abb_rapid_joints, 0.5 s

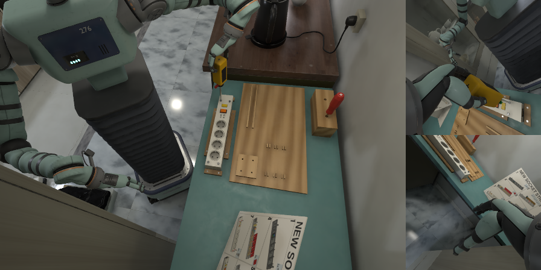R joints 34 28 -38 101 75 -82 12, 439 -50 109, 0 0 -100, 47 88 0, 81, tips 13 -10 103, 18 89 104, 3 90 105. L joints -35 63 45 127 148 -110 -25, 199 403 255, 0 1 -100, -28 96 0, 37, tips 13 -14 104, 18 -64 106, 4 -63 105. Torso joints 370. Base. Camera 769 163 819, -50 12 -86, 38 92 -9
T_ROB_R: MoveAbsJ [34.3,28.5,-38.0,101.1,74.7,-81.9,12.2], vmax, fine, tool0;
T_ROB_R: g_MoveTo 80.6;
T_ROB_R: Set_thumb [12.6,-10.4,103.3];
T_ROB_R: Set_index [17.8,89.0,104.3];
T_ROB_R: Set_middle [3.4,89.6,105.3];
T_ROB_L: MoveAbsJ [-35.4,63.1,45.4,127.3,147.7,-109.6,-25.0], vmax, fine, tool0;
T_ROB_L: g_MoveTo 37.1;
T_ROB_L: Set_thumb [13.5,-13.9,104.5];
T_ROB_L: Set_index [18.2,-64.5,105.6];
T_ROB_L: Set_middle [3.5,-62.7,104.8];
Set_torso [370.1];
Set_base [0.0,0.0,0.0];

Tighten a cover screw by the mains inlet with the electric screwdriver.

T_ROB_R: Set_thumb [12.6,-10.3,103.3];
T_ROB_L: MoveAbsJ [-35.3,61.7,43.9,127.4,145.8,-109.4,-25.9], vmax, fine, tool0;
T_ROB_L: g_MoveTo 21.9;
T_ROB_L: Set_thumb [15.8,-35.1,99.4];
T_ROB_L: Set_index [17.4,-48.5,102.3];
T_ROB_L: Set_middle [4.0,-57.7,104.0];
